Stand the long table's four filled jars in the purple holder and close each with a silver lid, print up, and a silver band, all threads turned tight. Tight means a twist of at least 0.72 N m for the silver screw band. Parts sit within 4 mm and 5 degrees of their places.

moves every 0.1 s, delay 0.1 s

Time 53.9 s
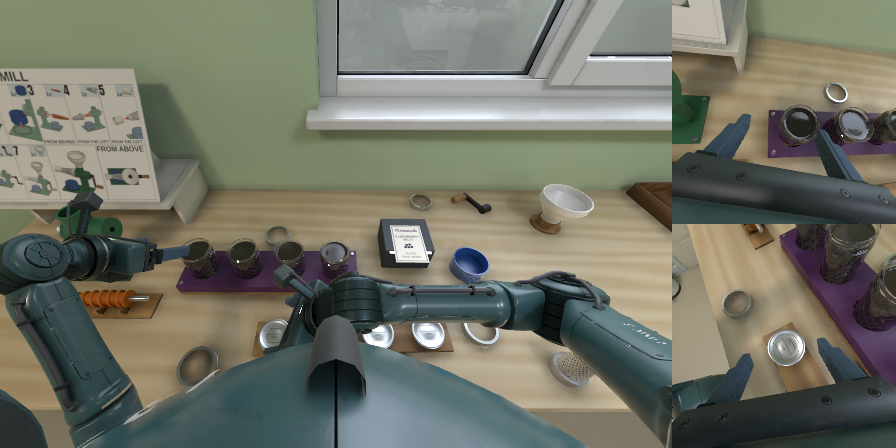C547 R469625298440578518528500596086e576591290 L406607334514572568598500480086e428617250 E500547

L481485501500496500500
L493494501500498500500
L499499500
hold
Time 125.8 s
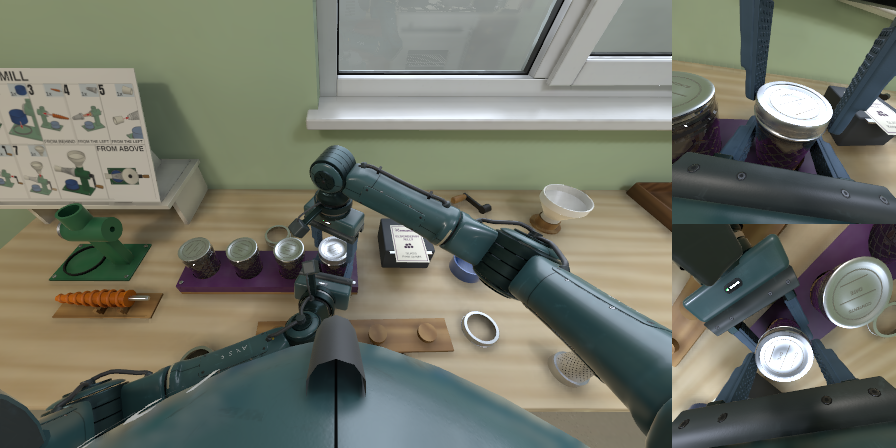C547 R495619338501600499421501561072e559579303 L496629341524529592597501475065e413610262 E500547

R501503502501556500500
R501503502501552500500e497508495
R501502502501533500500
hold
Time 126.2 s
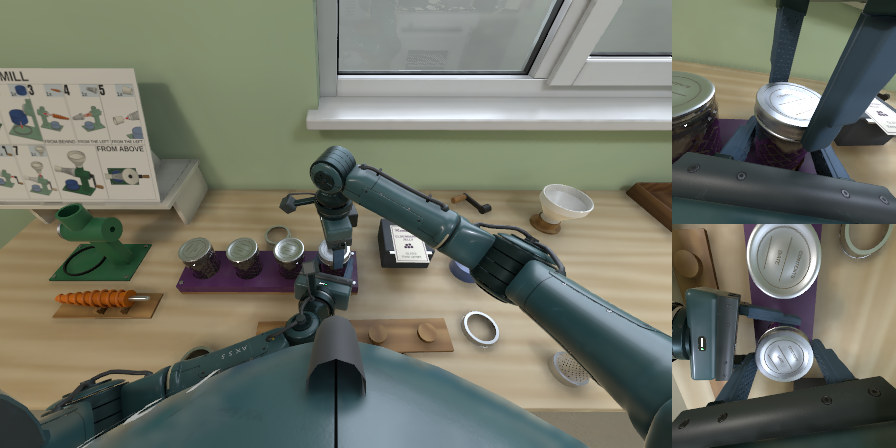C547 R495619338500600499488501599072e558582302 L496630341524529593597501475065e413611262 E500547

R501502501501502500500
hold
R501502501501500500510
hold
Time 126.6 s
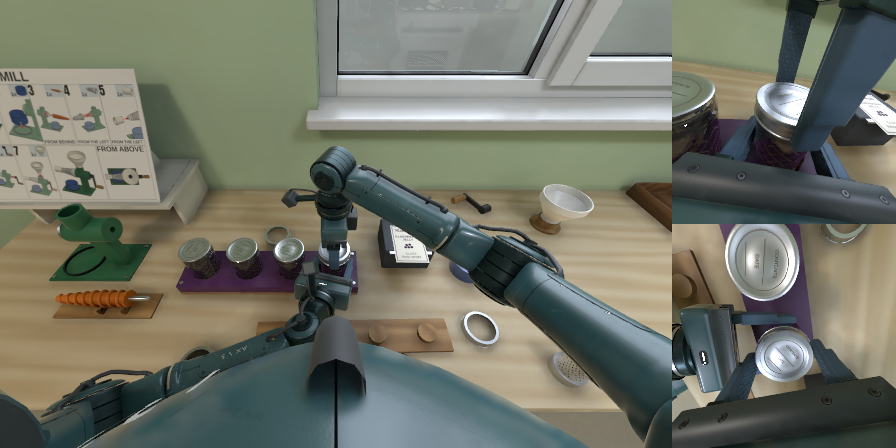C547 R495619338500600499499501600072e558582301 L496630341524529593597501475065e413611262 E500547

hold
hold
R500500500500497500500
R500500500500483500500 L500500500500500500500
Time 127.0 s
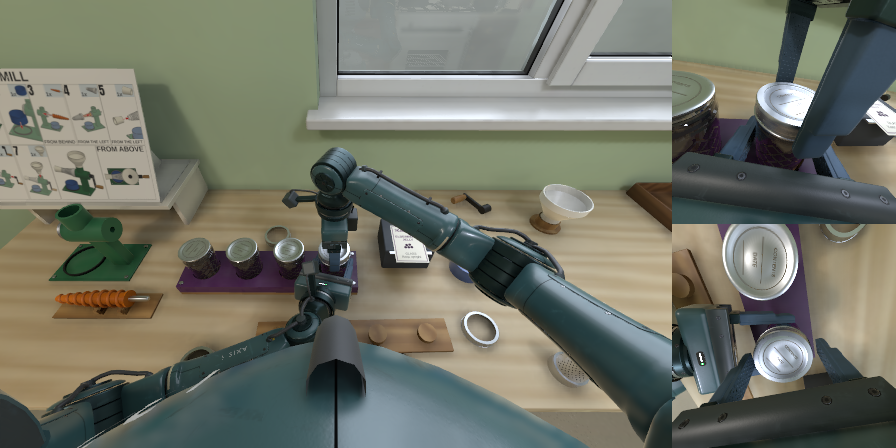C547 R495620338500600500499500600082e558582301 L496630341524529593597500475065e413611262 E500547

R500500500500467500500
R500500500500459500500
R500500501500458500500
R501500500500458500500
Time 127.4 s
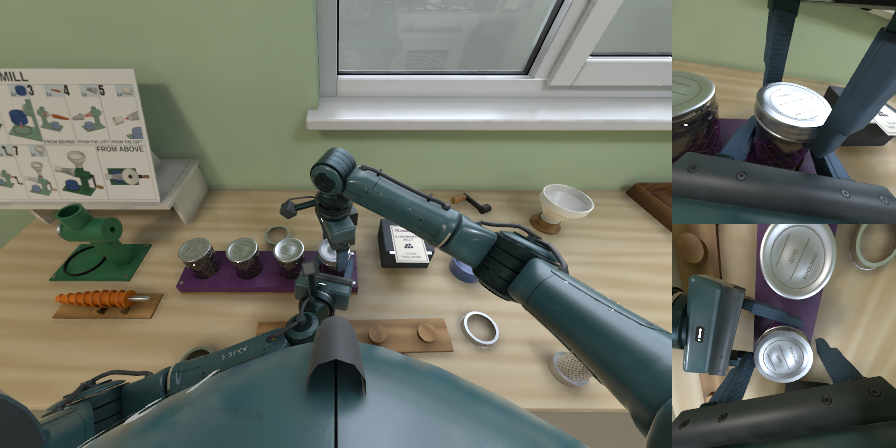C547 R495620338500600500460500592082e559580302 L496630341524529593597500475065e413611262 E500547

R500500500500458500500e506488506
R500500500500458500500
R500499500500461500500
R500500500500476500500
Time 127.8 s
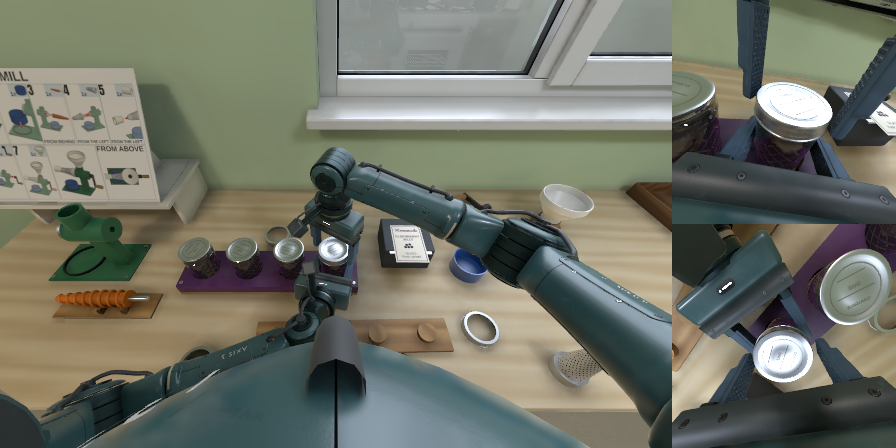C547 R495620338500600500414500551082e561575305 L496630341524529593597500475065e413611262 E500547

R500500500500491500500
hold
R500500500500500500460
R500500500500501500460
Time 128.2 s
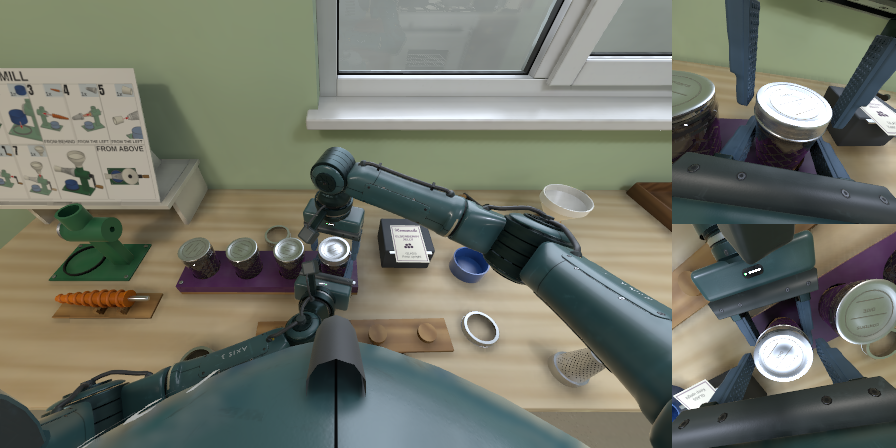C547 R495620338500600500405501530082e562574305 L496630341524529593597500475065e413611262 E500547

R500500500500500500460
R499500500500500501460
R499500500500502501490
R499500500500513500490
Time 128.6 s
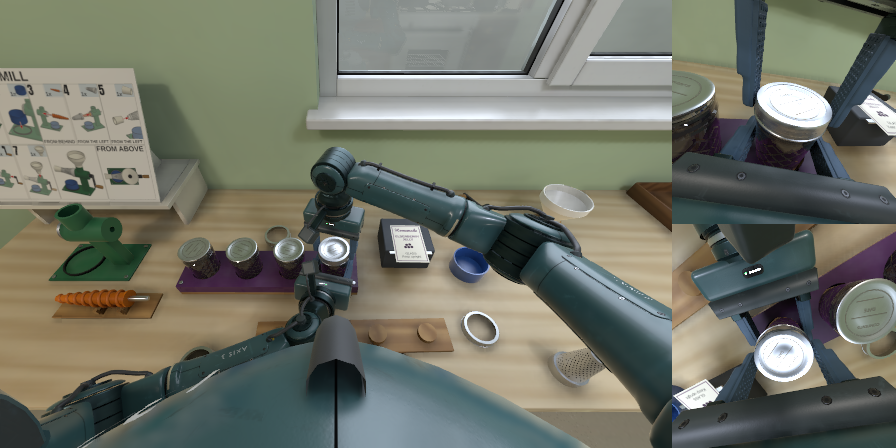C547 R495620338500600500405500531072e562574305 L496630341524529593597500475065e413611262 E500547

R499500500500525500490
R500500500500531501500
R500500500500533501500
R499500500500536500500
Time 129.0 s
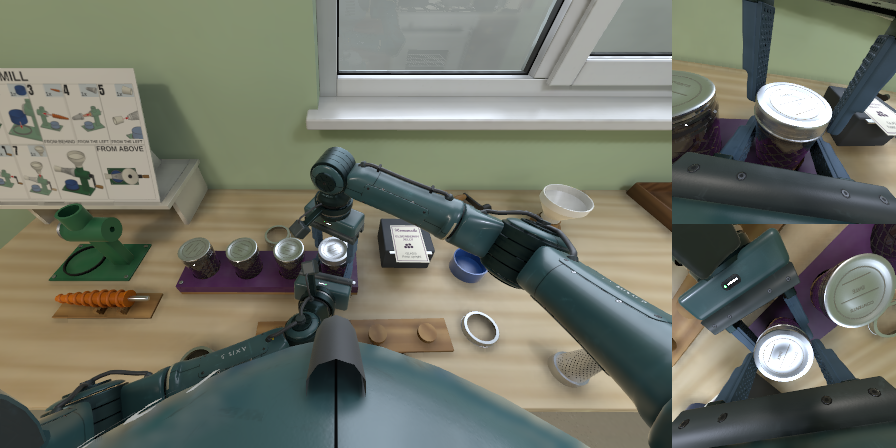C547 R495620338500600500418500557072e561576304 L496630341524529593597500475065e413611262 E500547

R499500500500536500500e497506497
R499500500500523501500
R499500501500511501500
R499500501
